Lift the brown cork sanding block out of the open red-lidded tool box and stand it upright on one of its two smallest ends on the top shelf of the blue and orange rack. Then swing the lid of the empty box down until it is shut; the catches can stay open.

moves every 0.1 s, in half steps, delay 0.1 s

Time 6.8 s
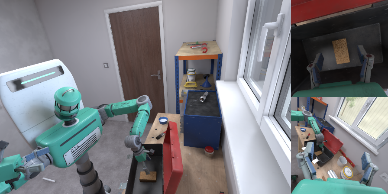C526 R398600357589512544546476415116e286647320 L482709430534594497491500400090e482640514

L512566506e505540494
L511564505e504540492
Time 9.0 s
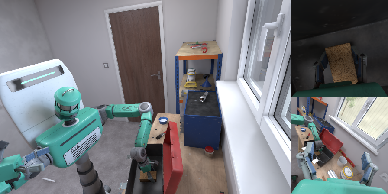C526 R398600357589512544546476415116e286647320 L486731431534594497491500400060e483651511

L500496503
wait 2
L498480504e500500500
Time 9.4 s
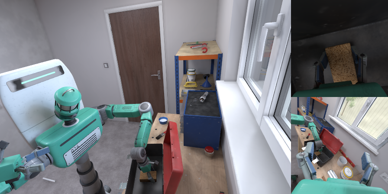C526 R398600357589512544546476415116e286647320 L486731431534594497491500400060e483650511

L495462503e500490503
L492442503e498472504
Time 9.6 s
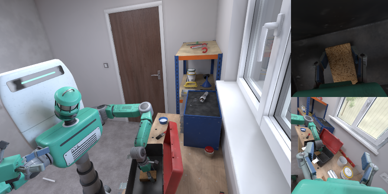C526 R398600357589512544546476415116e286647320 L486729431534594497491500400060e483650512

L491426504e497464507
L490408503e495452506
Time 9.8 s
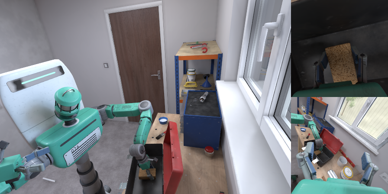C526 R398600357589512544546476415116e286648320 L485720431534594497491500400060e483646513

L488396504e493448507
L488388504e490444507
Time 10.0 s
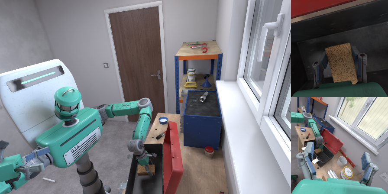C526 R398600357589512544546476415116e286648320 L484710431534594497491500400060e482640515

L487384506e489444508
L495384513499500496500e486444512
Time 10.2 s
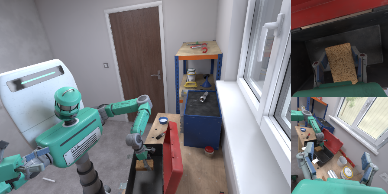C526 R398600357589512544546476415116e286647320 L483698432534594497491500400060e481634516

L502386520499502491500e486446522
L512390531495502486500e485448535
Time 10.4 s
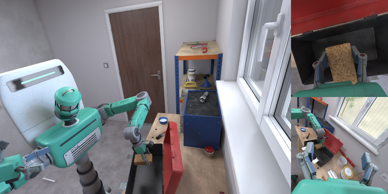C526 R398600357589512544546476415116e286648320 L483686433537593496490499400060e479628519

L520392539495504482500e485452545
L529396548494504477500e486456556
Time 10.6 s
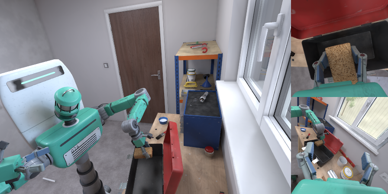C526 R398600357589512544546476415116e287648320 L485675437543590493489498401060e478623524

L534400552492506474500e485462562
L538402554492506471500e483466566
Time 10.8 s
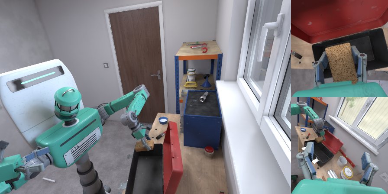C526 R398600357589512544546476415116e286647320 L488665442550586490486496401060e476619532

L539404556492506471500e483474566
L538404557492506471500e481480567
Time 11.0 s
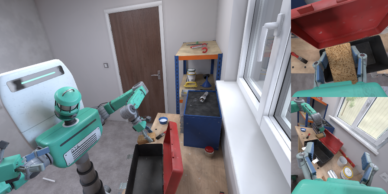C526 R398600357589512544546476415116e286647320 L492655447559580486484495401060e474616539

L538402557491506470500e481486567
L538402557491506470500e480490565
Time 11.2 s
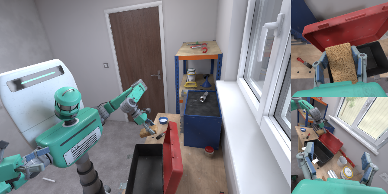C526 R398600357589512544546476415116e286647320 L495648452564575483481494402060e473615543

L539402556491506470500e479494564
L539404556491506470500e479500561
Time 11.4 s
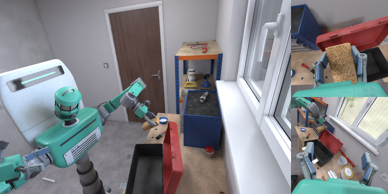C526 R398600357589512544546476415116e286648320 L499638457572567479478493403060e471614550

L536404555491506467500e479504561
L538402557491506467500e480508558
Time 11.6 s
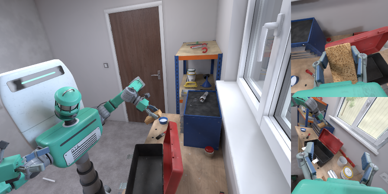C526 R398600357589512544546476415116e286648320 L505626464579555475475492404060e468614561

L538402557490506468500e480512555
L538402557490506468500e482516554
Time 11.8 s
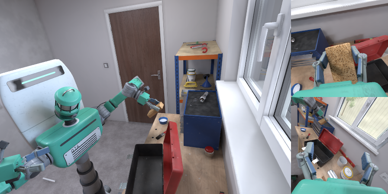C526 R398600357589512544546476415116e286648320 L509616470584545471471492404060e465615567

L536402555490508468500e481518550
L538402557490508468500e482518544
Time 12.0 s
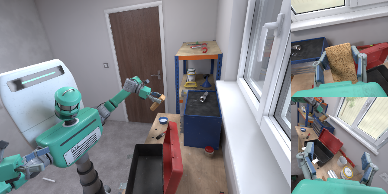C526 R398600357589512544546476415116e286648320 L513606475588534467468493406060e463617572

L536402558490506468500e484520540
L535402556490506468500e487520536
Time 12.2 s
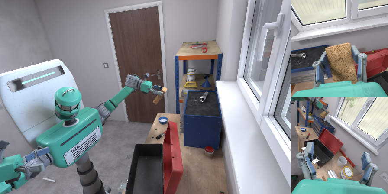C526 R398600357589512544546476415116e286648320 L516596481590523464465493407060e462619577

L536404558491506470500e489520530
L536404558491506470500
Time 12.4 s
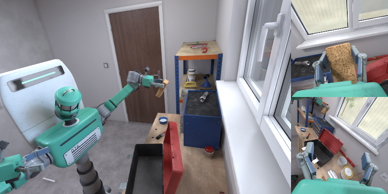C526 R398600357589512544546476415116e286648320 L520586486592512462462494408060e460621580

L535402556491508470500
L535402556490508468500
